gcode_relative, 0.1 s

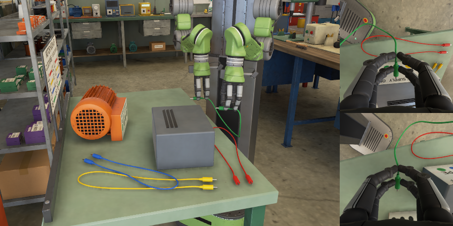R 307 35 121, 3 6 -100, 80 60 6, 0, tips 18 -2 147, 18 9 147, -18 15 146, -18 -9 145. L 422 213 147, 14 1 -99, 77 63 12, 0, tips 19 8 147, 18 -8 147, -18 -12 146, -18 12 146. Base. Camera 1442 641 558, -77 -52 -37, -56 83 -1

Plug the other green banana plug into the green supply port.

T1 G91 G1 X16.4 Y-14.4 Z-8.7 A-0.7 B0.6 C0.0 S0.0
T2 G91 G1 X-6.3 Y-5.3 Z-18.5 A-0.2 B1.7 C-0.3 S0.0
